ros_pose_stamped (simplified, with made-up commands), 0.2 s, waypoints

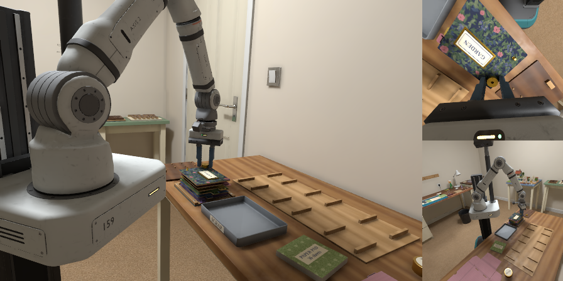R 173 453 79, 0 1 -100, -100 -9 0, 30. Base. Camera 477 -403 363, -31 93 -22, 94 32 4
pose: {position: {x: 0.1733, y: 0.4531, z: 0.0790}, orientation: {x: -0.737, y: 0.676, z: 0.002, w: 0.002}}
gripper: {position: 0.0300}
base: {forward: 0.0000, left: 0.0000, turn_left: 0.000}

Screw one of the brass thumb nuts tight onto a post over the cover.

pose: {position: {x: 0.1732, y: 0.4532, z: 0.0789}, orientation: {x: -0.879, y: 0.477, z: 0.000, w: 0.001}}
